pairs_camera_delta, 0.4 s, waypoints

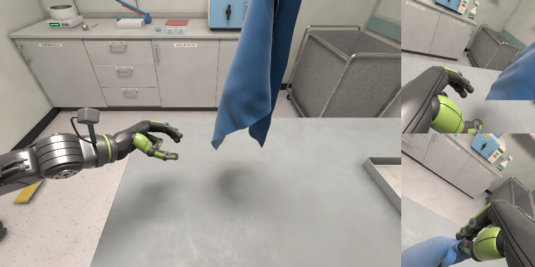R 109 -266 251, -1 74 68, 9 -67 73, 0, tips 15 38 125, 26 47 125, 7 49 127, -10 43 56, -22 42 51. L -63 30 469, 89 36 29, -3 68 -74, 45, tips 15 -17 124, 24 -77 125, 7 -77 125, -10 -40 66, -22 -40 59. Base. Head 0 42. Camera 1345, 0 -74 -67

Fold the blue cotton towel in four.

R: position x=+21 y=-1 z=+8 rotation rx=-0.1 ry=+10.1 rz=+9.2 grip=+1 thumb thumb_x=+4 thumb_y=+30 thumb_z=-14 index index_x=-6 index_y=-12 index_z=-5 middle middle_x=-4 middle_y=-16 middle_z=-9 ring ring_x=+0 ring_y=+0 ring_z=+0 little little_x=+0 little_y=+0 little_z=+0 | L: position x=+27 y=+3 z=-4 rotation rx=+0.2 ry=-2.3 rz=-4.4 grip=+1 thumb thumb_x=-1 thumb_y=+0 thumb_z=+0 index index_x=+0 index_y=+0 index_z=+0 middle middle_x=+0 middle_y=+0 middle_z=+0 ring ring_x=+0 ring_y=+0 ring_z=+0 little little_x=+0 little_y=+0 little_z=+0 | base forward=+0 left=+0 turn_left=+0.0 | head pan=+0.0 tilt=+0.4
